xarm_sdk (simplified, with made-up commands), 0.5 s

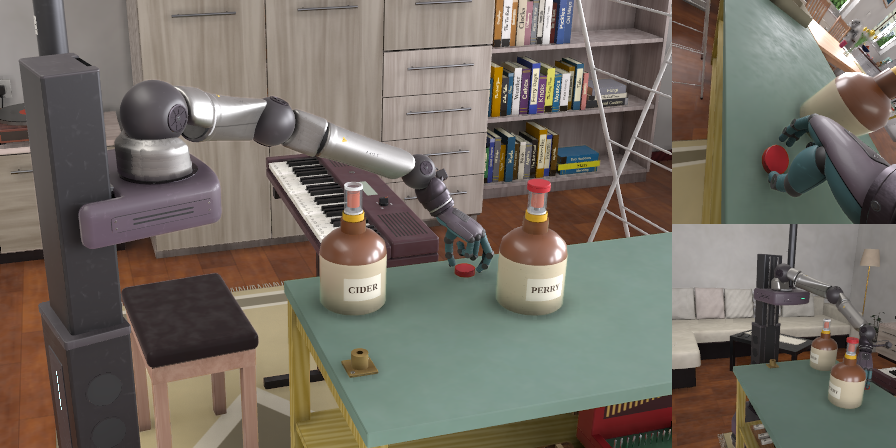R 754 -23 25, 0 0 -100, 62 -78 0, 49, tips 15 17 124, 23 81 125, 6 80 125, -10 40 65, -21 39 59. Base. Camera -495 -1529 927, 48 79 -38, 86 -52 0
arm.set_servo_cartesian([754.3, -22.8, 25.5, -179.9, 0.3, 38.3])
arm.set_gripper_position(432)
arm.move_thumb(15.4, 16.9, 124.1)
arm.move_index(23.3, 81.0, 125.5)
arm.move_middle(6.3, 80.3, 124.9)
arm.move_ring(-9.8, 40.0, 65.2)
arm.move_little(-21.1, 39.2, 58.7)
base.move(0.0, 0.0, 0.0)

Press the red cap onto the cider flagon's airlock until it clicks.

arm.set_servo_cartesian([754.5, -22.8, 11.8, -179.9, 0.1, 38.3])
arm.set_gripper_position(292)
arm.move_thumb(16.3, 31.0, 122.0)
arm.move_index(22.7, 71.3, 124.3)
arm.move_middle(6.4, 73.0, 123.8)
arm.move_ring(-9.8, 40.0, 64.7)
arm.move_little(-21.4, 39.1, 58.2)
base.move(-0.1, 0.1, 0.0)
